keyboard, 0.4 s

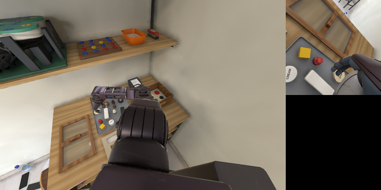R -298 612 392, 28 92 27, -91 34 -24, 67, tips 13 -1 104, 20 79 105, 5 79 105, -9 34 55, -18 32 50. Base. Head -83 49. Camera 754, 0 75 66, 100 0 0

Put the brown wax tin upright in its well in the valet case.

> a33 r27 w63 k4 e43 j14
